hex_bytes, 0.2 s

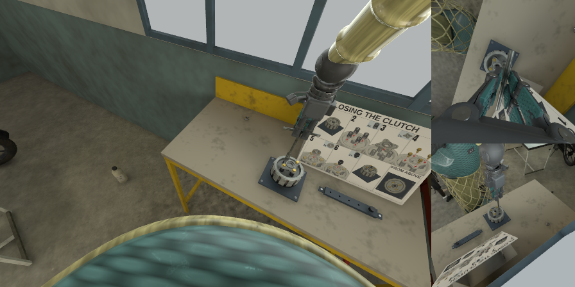R 288 450 423, 0 100 -1, 38 0 93, 15. Base. Camera 727, 0 77 63, 100 0 0

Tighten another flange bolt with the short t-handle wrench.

8057F87EC80B80B7CB822800800800
